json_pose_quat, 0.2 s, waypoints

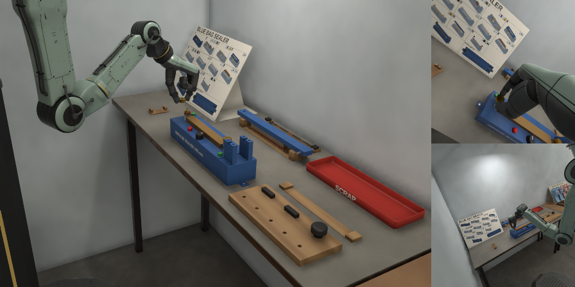R 511 104 138, 2 1 -100, 100 -6 2, 7, tips 20 38 148, 21 75 150, 9 54 76, -14 52 68. Base. Camera -225 -1154 671, 51 74 -43, 83 -56 2
{"arm": {"position": [0.511, 0.104, 0.138], "rotation": [0.002, 0.727, 0.687, 0.010], "gripper": 0.007, "thumb": [0.020, 0.038, 0.148], "index": [0.021, 0.075, 0.150], "middle": [0.009, 0.054, 0.076], "ring": [-0.014, 0.052, 0.068]}, "base": [0.000, 0.000, 0.000]}

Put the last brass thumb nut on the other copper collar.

{"arm": {"position": [0.517, 0.084, 0.134], "rotation": [0.007, 0.725, 0.689, 0.006], "gripper": 0.000, "thumb": [0.021, 0.049, 0.145], "index": [0.023, 0.065, 0.147]}}
